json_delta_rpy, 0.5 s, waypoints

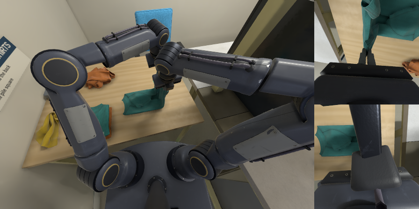R 385 -79 188, 34 -7 -94, 17 -98 13, 4. L 516 -58 187, 27 -7 -96, -17 98 -12, 4. Base. Head -5 58. Camera 41 -6 586, 53 -5 -85, -9 -100 0

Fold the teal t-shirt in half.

{"right": {"position": {"x": -13.1, "y": 81.4, "z": 0.0}, "rotation": {"roll": -5.5, "pitch": -0.7, "yaw": 0.0}, "grip": 0.06}, "left": {"position": {"x": -13.1, "y": 81.4, "z": 0.0}, "rotation": {"roll": -5.7, "pitch": -1.2, "yaw": 0.1}, "grip": 0.00}, "base": {"forward": 0.0, "left": 0.1, "turn_left": 0.0}}
